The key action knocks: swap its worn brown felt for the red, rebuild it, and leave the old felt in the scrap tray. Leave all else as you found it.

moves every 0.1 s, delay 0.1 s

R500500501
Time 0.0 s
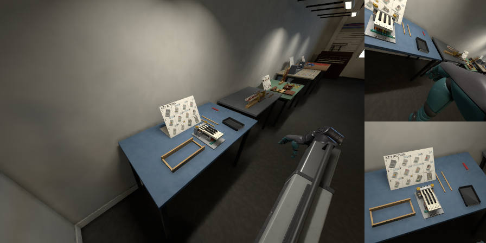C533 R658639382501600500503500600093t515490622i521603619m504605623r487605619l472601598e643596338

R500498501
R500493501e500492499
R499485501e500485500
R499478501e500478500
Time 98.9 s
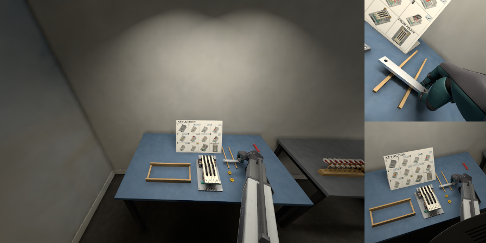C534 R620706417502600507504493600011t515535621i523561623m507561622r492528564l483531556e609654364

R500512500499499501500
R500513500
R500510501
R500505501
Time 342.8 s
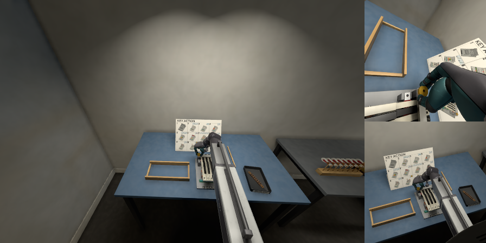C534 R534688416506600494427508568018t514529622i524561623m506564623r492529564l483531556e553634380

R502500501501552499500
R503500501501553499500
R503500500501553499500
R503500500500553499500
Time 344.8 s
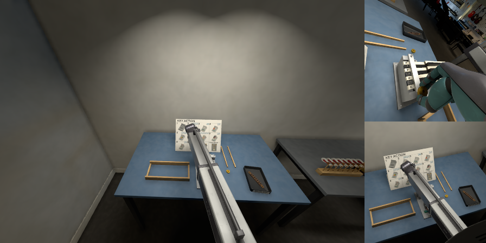C534 R535688416496600506566507425018t515528622i524560622m507563623r492529564l483531556e520635407

hold
R502500500t502513496i499495499m500495498
Rt500501500i500501500m500501500r500500499
Rt500499500r500500499
Ri500501500m500501500r499500500
Rt501500499i500501500m500501500r499500500
Rm500502500r500501500
Rt501497499i500505500m500505500r500500501l500500501
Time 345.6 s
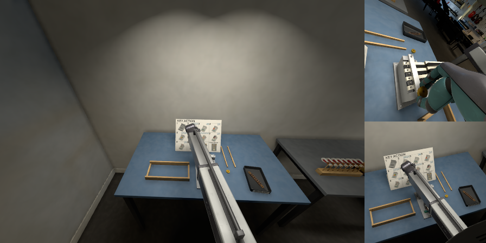C534 R535688416495600506566507425023t514525622i524562623m507564623r492529564l483531556e521635407

Rt501494499i500511500m500508500r500500505l500500505
Rt500495500m500506500r500499506l500499507
Rt500499500r499502509l499501507
Rt500502500i499502500l500501505
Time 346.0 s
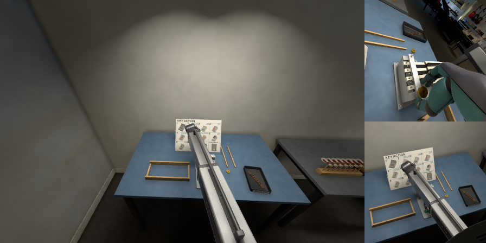C534 R535688416495600506566507425037t515520622i524572623m507572623r492529570l483530561e521635407

Rt500503500r499502505l500501503
R501499500500494500500r500501504l500501506
R501499501500484500500l500501506
R501499501500471500500
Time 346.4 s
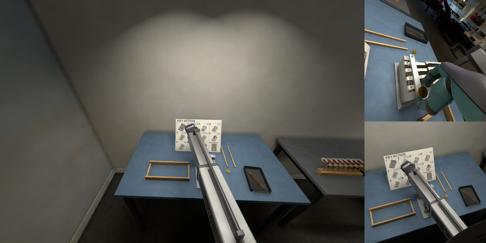C534 R535687416495600505571507430035t515522622i523573623m507572623r491531577l482531567e520635406

R500499501500458500500l500501502
R500499501500450500500
R501499501500448500500
R500500501500448500500
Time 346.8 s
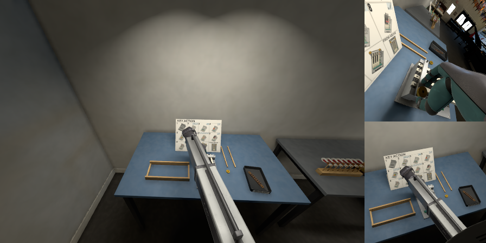C534 R535687416493600500598507483035t515523622i523572623m507572623r492531578l482532570e516634395

R500500501501447500500
R500500501501447501500
R500499500501447501500
R500499500501448501500
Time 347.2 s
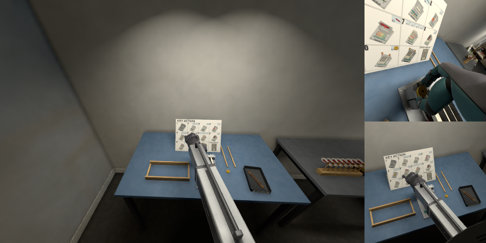C534 R534687416494600494582508556035t515523622i523572623m507572623r492531578l482532570e520634378

R500500500501448501500
R500500501501447501500
R500499501501447501500
R500499500501447502500
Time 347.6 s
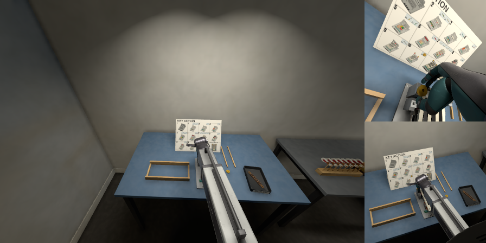C534 R534687416500600492520508598035t515523622i523572623m507572623r492531578l482532570e533634368

R501499500501448502500
R501499500500448502500
R501499501500447502500
R500500501500447502500
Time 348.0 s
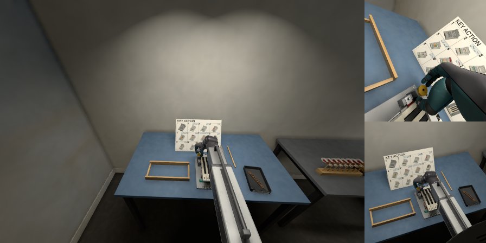C534 R534687416506600494448509585035t515523622i523572623m507572623r492531578l482532570e547634372

R500500500500447502500
R500499500499448502500
R501499500499448501500
R502499500499447501500
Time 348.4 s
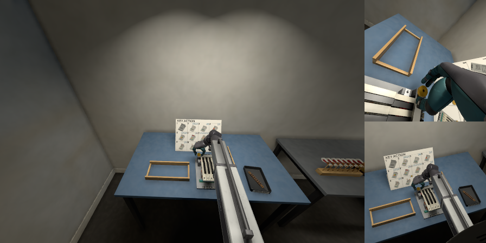C534 R534687416508600499404508525035t515523622i523572623m507572623r492531578l482532570e555634386

R501500500499447501500
R501500500499447501500
R501500500499447500500
R501500500498453500500
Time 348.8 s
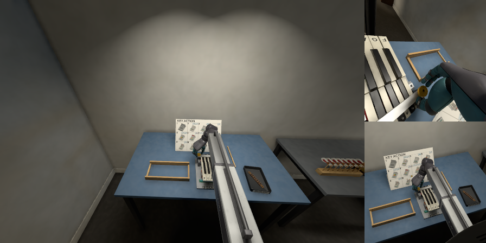C534 R534687416506600506413508451035t515523622i523572623m507572623r492531578l482532570e554634403

R501501500498463500500
R501501500499476500500
hold
hold
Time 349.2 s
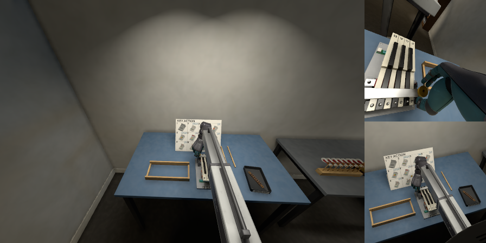C534 R534688415504600507445508417035t515523622i523572623m507572623r492531578l482532570e546635412

hold
Rt500503500i500498500m500496500
Rt500505500i500496500m500495500
Rm500495500
Rt500504500i500496500m500495500
